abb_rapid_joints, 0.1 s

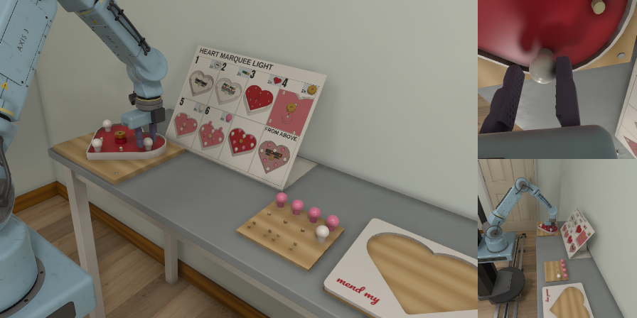R joints -32 40 -21 103 7 48 81, 551 156 857, 1 -1 -100, 100 -3 1, 34. Torso joints 468. Base. Camera -73 -570 1303, 73 50 -47, 60 -80 6
MoveAbsJ [-32.2,39.5,-20.6,102.9,6.8,47.5,80.5], vmax, fine, tool0;
g_MoveTo 34.0;
Set_torso [467.9];
Set_base [0.0,0.0,0.0];

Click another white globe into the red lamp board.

MoveAbsJ [-32.4,38.4,-21.1,102.7,5.9,49.1,80.3], vmax, fine, tool0;
g_MoveTo 39.2;
